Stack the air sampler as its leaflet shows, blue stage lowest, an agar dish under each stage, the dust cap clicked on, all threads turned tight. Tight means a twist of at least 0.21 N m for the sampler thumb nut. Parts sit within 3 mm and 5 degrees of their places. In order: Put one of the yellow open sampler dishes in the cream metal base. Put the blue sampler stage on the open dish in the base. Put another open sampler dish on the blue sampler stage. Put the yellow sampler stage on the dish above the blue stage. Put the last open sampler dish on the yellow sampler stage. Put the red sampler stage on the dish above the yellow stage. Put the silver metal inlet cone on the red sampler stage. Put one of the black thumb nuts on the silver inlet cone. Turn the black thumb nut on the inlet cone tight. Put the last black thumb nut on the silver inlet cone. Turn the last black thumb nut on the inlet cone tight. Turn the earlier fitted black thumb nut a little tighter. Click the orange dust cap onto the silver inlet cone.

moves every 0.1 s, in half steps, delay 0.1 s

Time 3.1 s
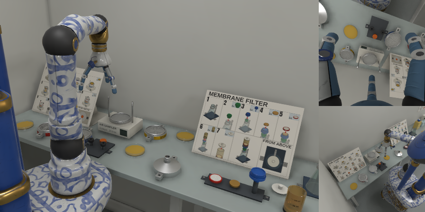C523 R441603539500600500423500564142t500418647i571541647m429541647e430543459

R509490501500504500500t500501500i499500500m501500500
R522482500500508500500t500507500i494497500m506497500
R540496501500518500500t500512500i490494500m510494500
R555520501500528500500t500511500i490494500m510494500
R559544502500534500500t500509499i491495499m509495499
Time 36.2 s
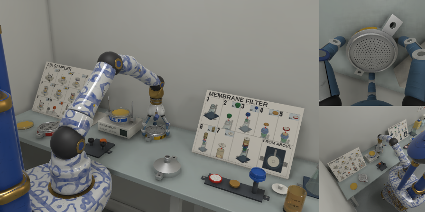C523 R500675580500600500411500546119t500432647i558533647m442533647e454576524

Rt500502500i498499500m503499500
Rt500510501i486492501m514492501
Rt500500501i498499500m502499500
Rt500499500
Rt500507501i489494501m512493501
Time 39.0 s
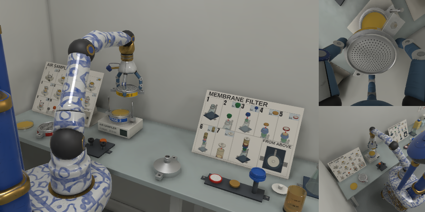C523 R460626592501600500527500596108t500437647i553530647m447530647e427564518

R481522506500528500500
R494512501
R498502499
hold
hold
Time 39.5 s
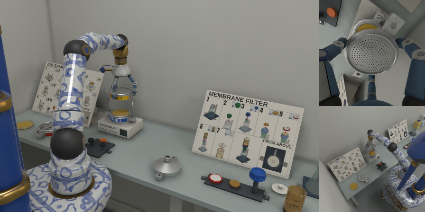C523 R456630594500600500545500589108t500437647i553530647m447531647e425564519

R499498497
R497500493
R497502491499500502500
R495502489497500501500
R495502489
R495502489
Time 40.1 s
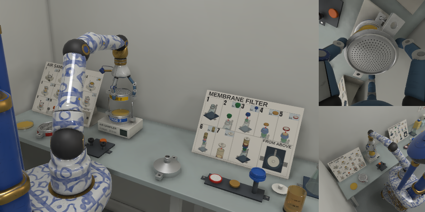C523 R455631592500600499545501590108t500437647i553530647m447531647e424563517

R497504491
R498506496i470482496
R499508497
R501510498
R500510500
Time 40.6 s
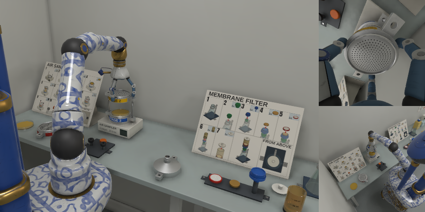C523 R454633590500600499544501590108t500437647i553530647m447531647e424562516

R500510500
R500506500
hold
hold
hold
R499508497
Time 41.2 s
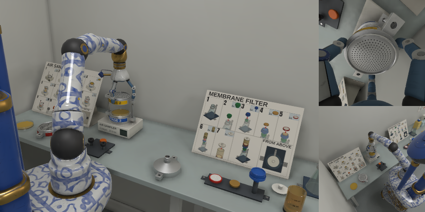C523 R454635591500600499544501590108t500437647i553530647m447531647e424563517

R499522497
R500534500
R500542500
R500546500
R500548500
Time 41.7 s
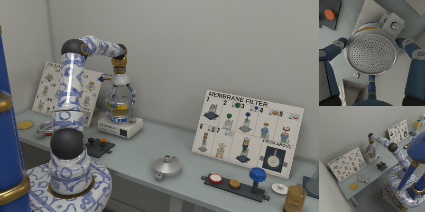C523 R454644590500600499545501590108t500437647i553530647m447531647e423564518

R500542500m530481496
R501532498
R501520498
R498512499
hold
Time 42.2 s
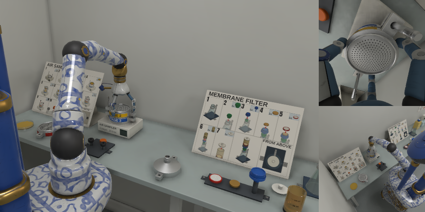C523 R455653590500600499545501590108t500437647i553530647m447530647e423566520

hold
R500500500
hold
R500502500500500500500t500518500i477487499m523486499
R500500500t500506501i492495501m508495501
Rt500499500i501500500m499500500
Rt500499500i501501500m499501500
Rt500499500i501501500m499501500
Rt500498500i502501500m499501500
Rt500494500i505503500m495503500
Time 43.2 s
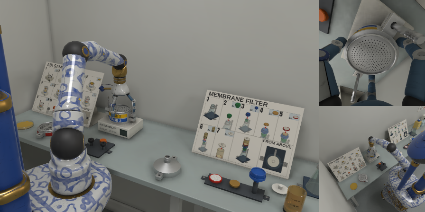C523 R454653590500600498545501590114t500434647i555532647m444532647e423566520

Rt500496500
Rm497502500
R500496500t500501500
R500484500
R500468500503500499500t500506500i498499500m502499500
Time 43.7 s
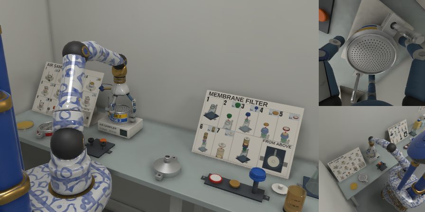C523 R454651591500600499545501590122t500431647i560534647m440534647e423565520

R498444499i496498500m504498500e494484484
R489424498e492484480
R467416502i496498500m504498500e489484478
R442422504t500501500i496498500m504498500e481486478
R417444504t500501500e472488481
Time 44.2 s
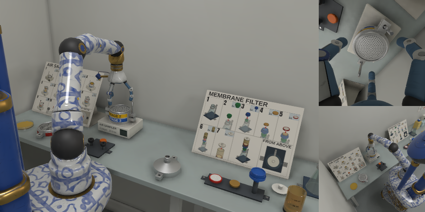C523 R448633591500600500544500590111t500436647i555532647m445532647e420561515

R400474504i500500499m500501500e465492484
R393496504t500504500i494496500m506497500e460496487
R391510503501502503500t500501500i499500500m501500500e459500489
R391520503t500503500i495497501m504497500
R391524503t500499500i502501500m498501500
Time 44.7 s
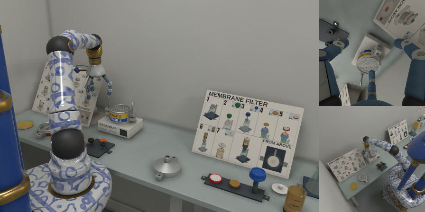C523 R419632592500600500545500589104t500439647i551530647m449530647e410560511

R392528502500500500500i502501500
R392530502t500499500
R395534501
R397536502
R397536502
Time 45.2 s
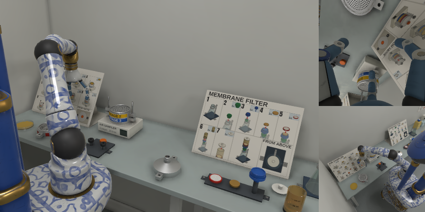C523 R391641592501600500545500589107t500438647i553530647m447531647e399565512

R397536502
R395538501
R397540502502502501500
R398542501
R398544501
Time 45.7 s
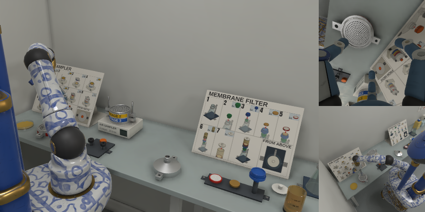C523 R363651592501600500546500589107t500438647i553530647m447531647e387575516

R398544501
R401546500
R402548498
R408552500
R422550500
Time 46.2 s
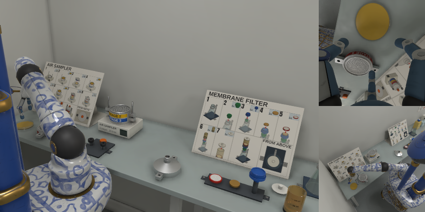C523 R337664592501600500547500588107t500438647i553530647m447531647e376594522

R440546500
R463534501
R482524502
hold
hold
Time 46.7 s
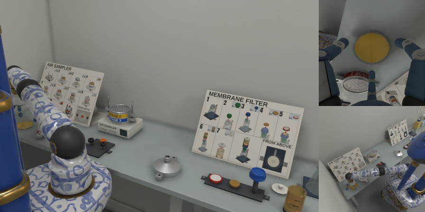C523 R327672592500600500547500588107t500438647i553530647m447531647e373606525

hold
hold
R503510499t500502500i499499500m501499500
R507520500t500506500i496497500m504497500
R506524499499502502500t500504500i499499500m501499500
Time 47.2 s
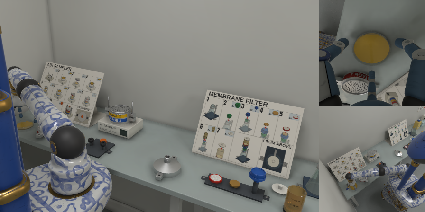C523 R328674592500600500547500589104t500440647i552530647m448530647e373606525

R503520499t500504500i496498500m504498500
R501512498500500500500i496498500m504498500
R500504500
Rt500502500
Rt500501500i497498500m503498500
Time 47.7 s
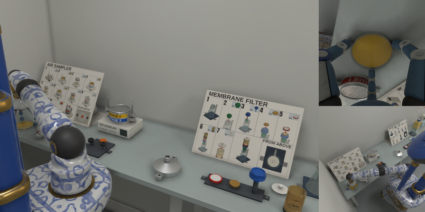C523 R328677592500600500547500588094t500445647i547527647m453527647e373606524

Rt500505500i492496500m508496500
Rt500502500i496498500m504498500
Rt500499500i499500500m501500500
Rt500503500i495497500m505497500
Rt500507499i490494499m510494499
Rt500510500i487493499m512493499
hold
Rt500508500m512494499
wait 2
R503484499
R508468498
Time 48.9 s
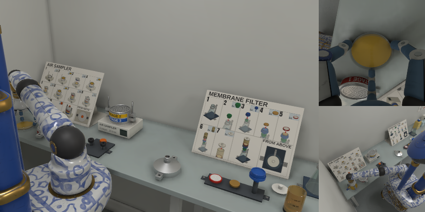C523 R329676592500600500547500588089t500446647i545526647m455526647e373605524

R531450497e504450483
R556440497
R577434494
R592436493
R599438493
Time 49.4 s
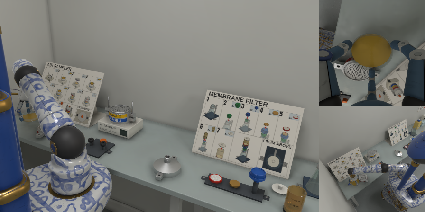C523 R344661591499600500547500588089t500446647i545526647m455526647e378586518

R601442494
R602446492
R604450493
R605452494
R605452494
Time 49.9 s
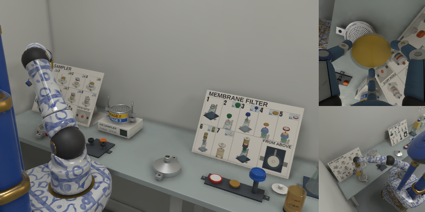C523 R371647589499600501547500588089t500446647i545526647m455526647e391569512

R605454494
R607458496
R607460496498498499500e538476490
R607462496
R607466496
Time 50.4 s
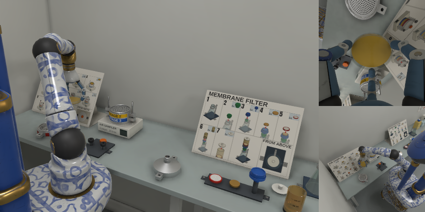C523 R402635588499600500546500589089t500446647i545526647m455526647e403560508

R610468498
R610470498
R610474498
R611480501
R613488502499500497500
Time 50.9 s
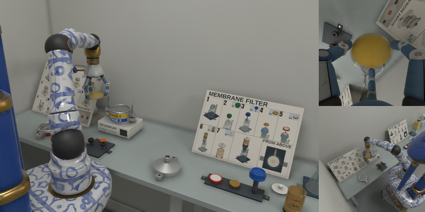C523 R429629588499600500546500589089t500446647i545526647m455526647e415558509

R611502503499498497500
R606516504
R582536508
R555548508e512520528
R525544505i489493499
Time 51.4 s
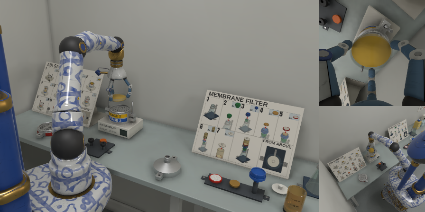C523 R453635590499600500545501589089t500446647i545526647m455526647e423562515

R509528501
R501514498
R500504500
hold
hold
R499510502
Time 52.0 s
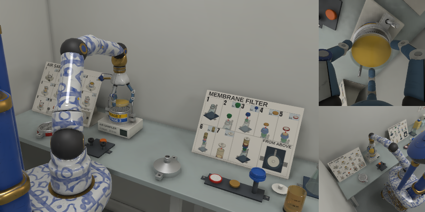C523 R454640590500600500545500589089t500446647i545525647m455526647e423562516

R499524502
R499532502
R499534502502500501500
R500528500
R500516500
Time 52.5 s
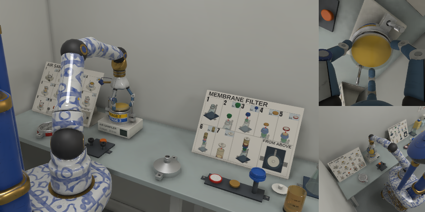C523 R454647590499600500545500589089t500446647i545525647m455526647e423564518

R500506500
R500502500
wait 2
R500500500t500504500i494497500m506497500
R500498500t500501500i499500500m500500501
Rt500499500i501500500m499500500
Rt500498500i501501500m499501500
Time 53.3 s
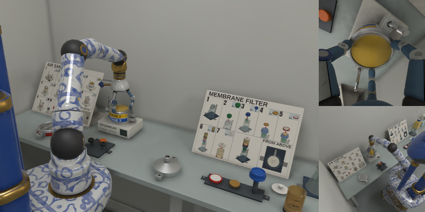C523 R454648590500600500545500589091t500445647i546526647m454526647e423564518

Rt500497500i502501500m499501500
Rt500497500i502501500m498501500
Rt500496500i505503500m495503500
Rt500498500i504503500
hold
R500498500t500499500i502502500
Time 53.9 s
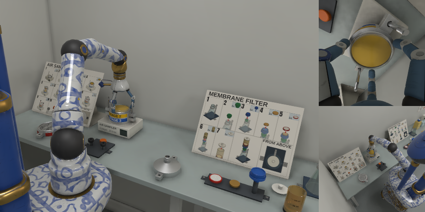C523 R454648590499600500545500589101t500441647i551529647m449529647e423564518

R500484500t500493500i506504500m494504500
R500468500498500499500t500488500i511506500m489506500
R498444499t500489500
R487428498500498500500
R455436496500492500500
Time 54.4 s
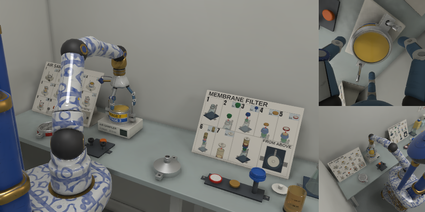C523 R454639590500600500545500589125t500430647i561535647m439535647e423562516

R421456492500486500500
R400480490500482500500
R394500488499480502500
R394514488499478502500e460492480
R394520488500478500500
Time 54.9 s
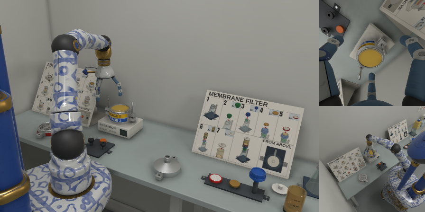C523 R428633588500600500529500596127t500428647i562535647m438535647e414557508

R394524488500478500500
R397528488499478502500
R397532488499478502500
R399534489500478500500
R401538488500478500500
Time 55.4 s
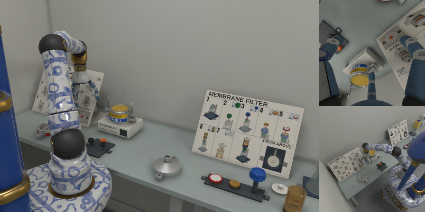C523 R403639584500600500511500599127t500428647i562535647m438535647e405558506

R401542488499478502500
R404548488501480503500
R407554490502480501500
R413560489500480500500
R421564492500482500500
